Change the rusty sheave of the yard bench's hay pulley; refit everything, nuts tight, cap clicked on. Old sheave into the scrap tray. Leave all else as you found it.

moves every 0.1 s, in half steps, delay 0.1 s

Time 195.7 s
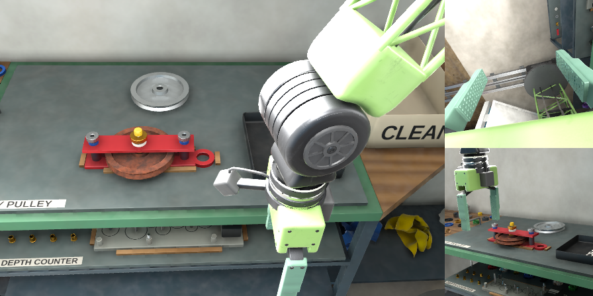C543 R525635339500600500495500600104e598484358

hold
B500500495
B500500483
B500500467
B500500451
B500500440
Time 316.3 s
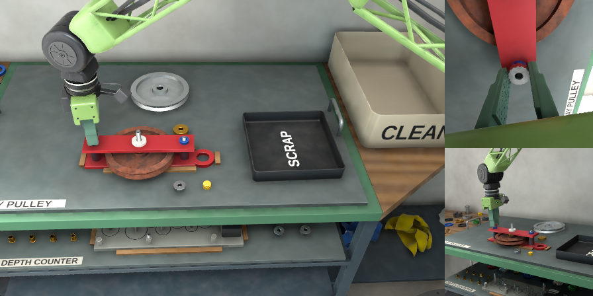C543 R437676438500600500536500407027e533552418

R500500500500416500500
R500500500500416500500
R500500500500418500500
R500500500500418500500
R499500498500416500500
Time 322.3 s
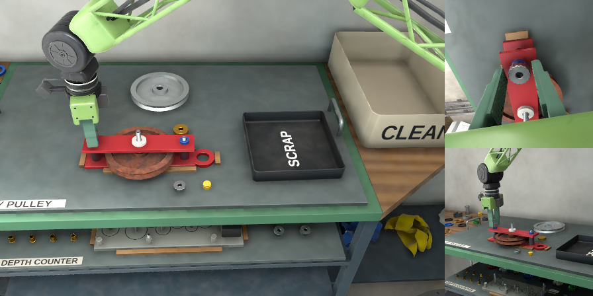C543 R437675438500600500496500600036e534552418

R498500501499584498500
R500500500499584498500
R503500501500582500500
R502500499500582500500
R500500500500584500500
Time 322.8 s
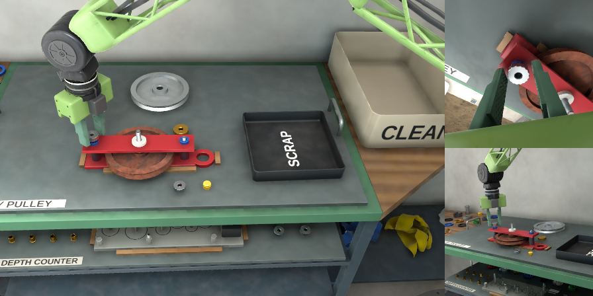C543 R437675438500600500567500574036e534552418

R498500501500584500500
R499500498500584500500
R500500500500582500500
R500500500500582500500
R500500500500582500500
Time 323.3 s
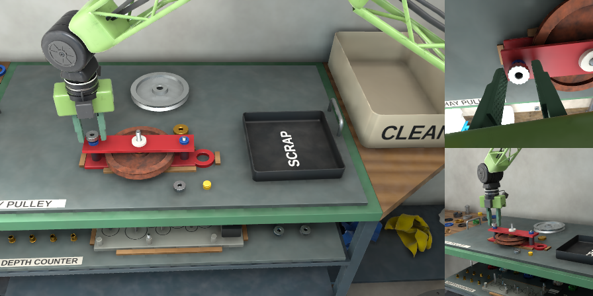C543 R437675438500600500600500505036e534552418

R500500500500580500500
R500500500500582500500
R500500500500582500500
R500500500500582500500
R500500500500584500500
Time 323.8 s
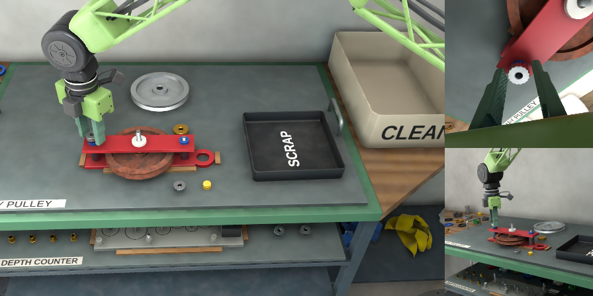C543 R437675438500600500575500434036e534552418

R500500500500584500500
R500500500500584500500
R500500500500584500500
R500500500500564500500
R500500500500530500500
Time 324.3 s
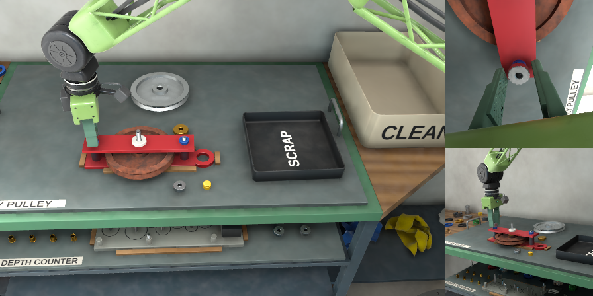C543 R437675438500600500512500401036e534552418

hold
hold
R500500500500500500464
hold
hold
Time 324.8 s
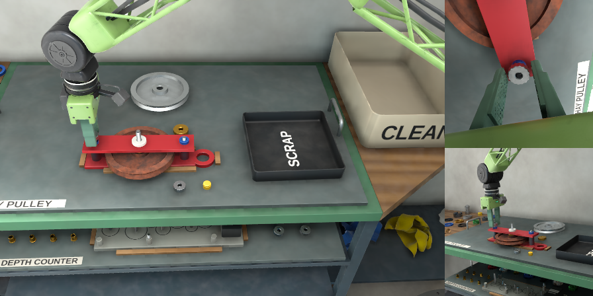C543 R437675438500600500508500400027e534552418

hold
hold
hold
R500500500500482500500
R500500500500448500500
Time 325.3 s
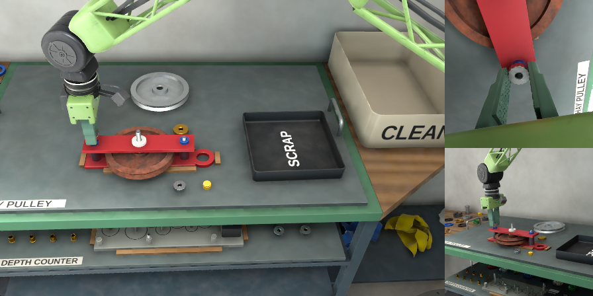C543 R437675438500600500513500401026e533552418

R500500500500424500500
R500500500500416500500
R500500500500416500500
R500500500500418500500
R500500500500418500500
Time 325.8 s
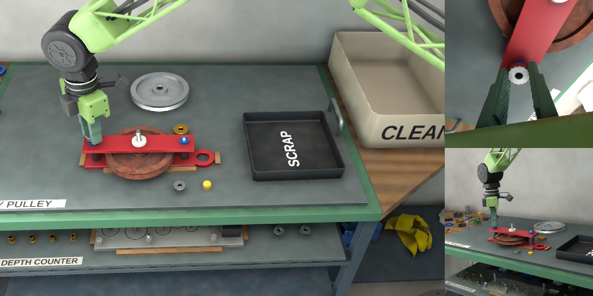C543 R437675438500600500577500436026e533552418

R500500500500416500500
R500500500500416500500
R500500500500418500500
R500500500500420500500
R500500500500420500500
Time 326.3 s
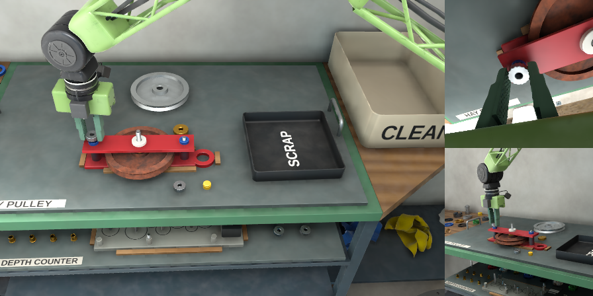C543 R437675438500600500600500508026e533552418

R500500500500418500500
R500500500500416500500
R500500500500416500500
R500500500500416500500
R500500500500416500500
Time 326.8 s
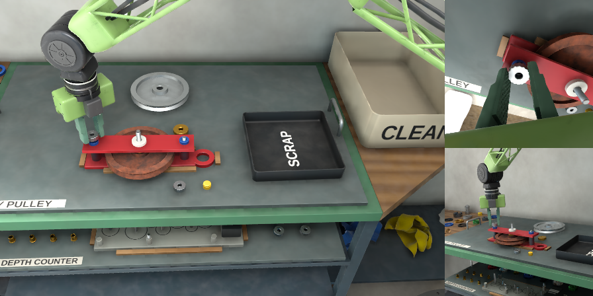C543 R436675438500600500565500576026e533552418

R500500500500416500500
R500500500500418500500
R500500500500418500500
R500500500500416500500
R500500500500416500500
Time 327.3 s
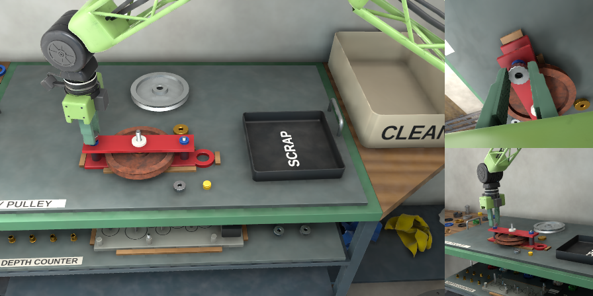C543 R436675438500600500493500600026e533552418

R500500500500416500500
R500500500500416500500
R500500500500416500500
R500500500500418500500
R500500500500418500500
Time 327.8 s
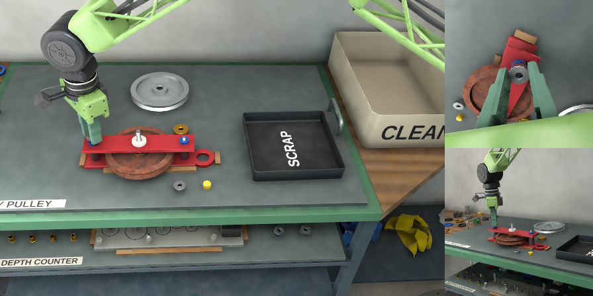C543 R436675438500600500424500566026e533552418

R500500500500418500500
R500500500500418500500
R500500500500418500500
R500500500500418500500
R500500500500418500500
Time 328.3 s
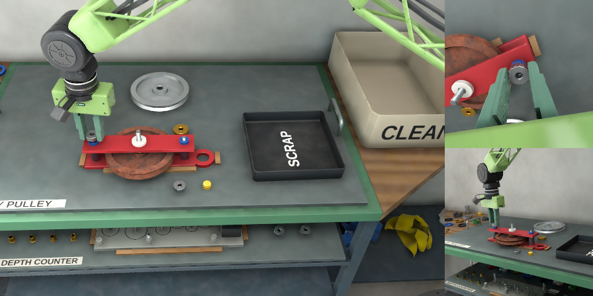C543 R437675438500600500400500494026e533552418

R500500500500416500500
R500500500500416500500
R500500500500416500500
R500500500500418500500
R500500500500422500500
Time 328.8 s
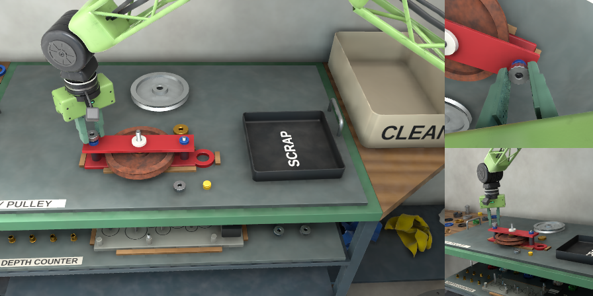C543 R437675438500600500433500426026e534552418

R500500500500448500500
R500500500500480500500
hold
hold
R500500500500500500510
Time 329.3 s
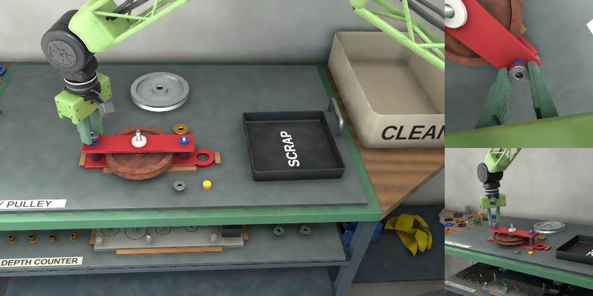C543 R437675438500600500452500412026e534552418

hold
hold
hold
R500500500500516500500
R500500500500548500500
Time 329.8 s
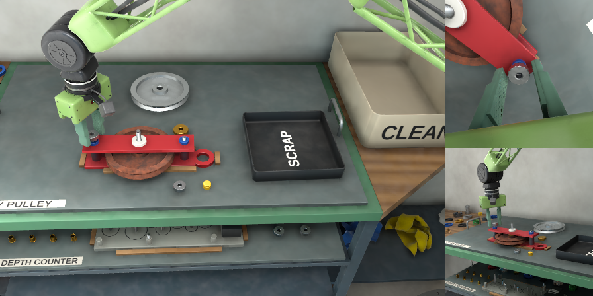C543 R437675438500600500448500415036e534552418

R500500500500574500500
R500500500500582500500
R500500500500582500500
R500500500500584500500
R500500500500584500500
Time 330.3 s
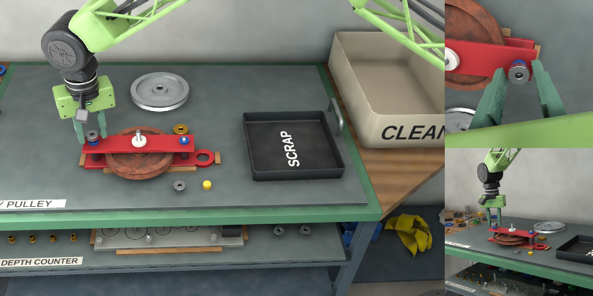C543 R437675438500600500404500472036e534552418

R500500500500582500500
R500500500500582500500
R500500500500582500500
R500500500500582500500
R500500500500582500500
